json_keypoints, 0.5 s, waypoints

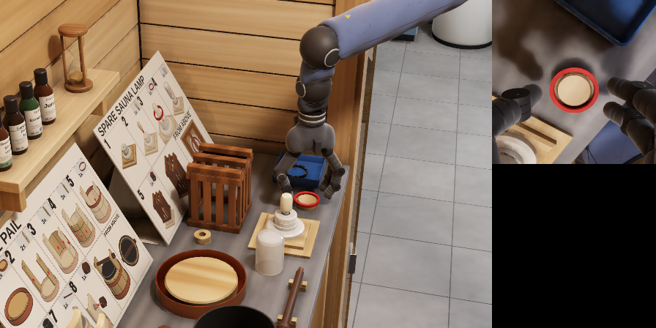R 766 -293 41, -1 1 -100, -74 -67 0, 69, tips 0 -47 177, 15 45 178, -15 45 178. Base. Camera 220 1205 1062, 36 -78 -52, -90 -43 2
{"arm": {"points": [767.0, -293.7, 161.5, 799.4, -263.1, 41.4, 732.8, -322.8, 41.5], "thumb": [0.0, -46.6, 176.7], "index": [15.2, 45.2, 177.8], "middle": [-15.2, 45.4, 178.0]}, "base": [0.0, 0.0, 0.000]}

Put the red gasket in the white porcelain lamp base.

{"arm": {"points": [766.5, -293.6, 144.9, 799.4, -262.7, 25.0, 732.4, -322.8, 24.9], "thumb": [0.0, -46.9, 176.7], "index": [15.2, 46.2, 177.8], "middle": [-15.2, 45.8, 178.0]}}
